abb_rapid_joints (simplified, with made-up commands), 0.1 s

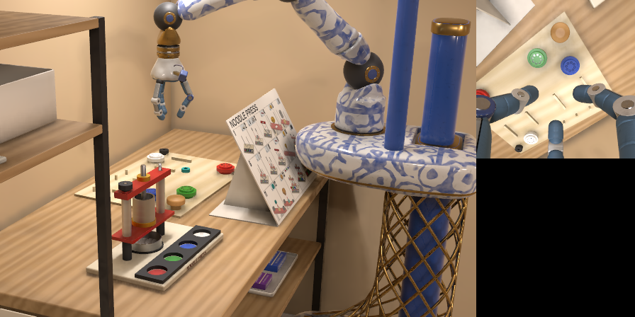R joints -38 39 -6 73 4 68 12, 517 314 254, 0 1 -100, 94 33 0, 44, tips 0 -30 147, 26 15 147, -26 15 146. Torso joints 593. Base. Camera -248 1962 725, 31 -90 -31, -94 -33 3
MoveAbsJ [-37.6,39.1,-5.5,72.8,4.3,68.2,12.5], v10, fine, tool0;
g_MoveTo 43.9;
Set_thumb [0.0,-29.6,146.5];
Set_index [26.1,15.0,146.5];
Set_middle [-26.0,15.2,146.5];
Set_torso [593.4];
Set_base [0.0,0.0,0.0];

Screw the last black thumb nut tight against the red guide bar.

MoveAbsJ [-30.9,39.8,-3.3,74.6,2.4,66.2,-3.7], v400, fine, tool0;
Set_thumb [0.0,-28.8,146.5];
Set_index [25.4,14.4,146.4];
Set_middle [-25.6,14.8,146.4];
Set_base [0.0,0.1,0.0];
